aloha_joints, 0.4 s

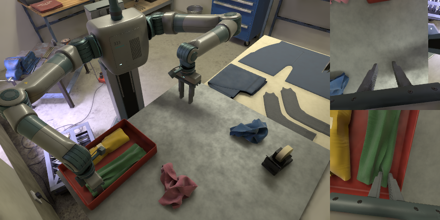R joints 100 55 -113 83 -82 76 -76, 651 -459 22, 0 0 -100, 98 20 0, 19. L joints 102 29 -91 111 -79 91 3, 539 88 150, 0 0 -100, -98 -20 0, 46. Torso joints 657. Base. Camera 1130 -391 887, -58 35 -73, 56 83 -5
[1.773, 0.504, -1.588, 1.929, -1.381, 1.582, 0.058, 0.36, 1.753, 0.961, -1.972, 1.453, -1.435, 1.335, -1.321, 0.15, 0.657, 0.000, 0.000, 0.000]

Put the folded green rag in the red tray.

[1.773, 0.504, -1.588, 1.929, -1.381, 1.582, 0.059, 0.36, 1.749, 0.949, -1.967, 1.438, -1.437, 1.330, -1.324, 0.10, 0.657, 0.000, 0.000, 0.000]
